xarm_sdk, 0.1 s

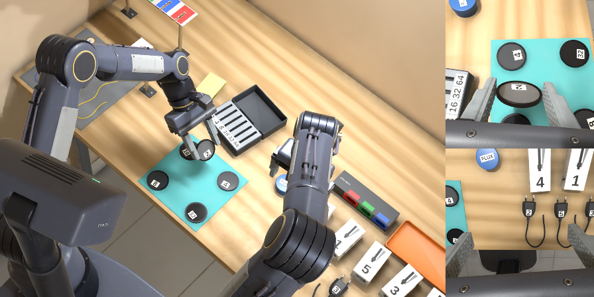R 509 -142 218, 0 0 -100, 0 -100 0, 110. L 527 112 90, -12 -59 -80, -98 21 -1, 53. Camera -228 -378 1607, 44 26 -86, 60 -80 7
right.set_servo_cartesian([509.3, -141.5, 218.4, 180.0, 0.1, 0.0])
right.set_gripper_position(850)
left.set_servo_cartesian([526.7, 111.8, 89.9, -179.1, -36.8, -102.6])
left.set_gripper_position(409)

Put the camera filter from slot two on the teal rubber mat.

right.set_servo_cartesian([509.4, -141.4, 218.3, 180.0, 0.1, 0.0])
left.set_servo_cartesian([494.0, 102.5, 73.0, -179.7, -46.1, -101.5])
left.set_gripper_position(380)
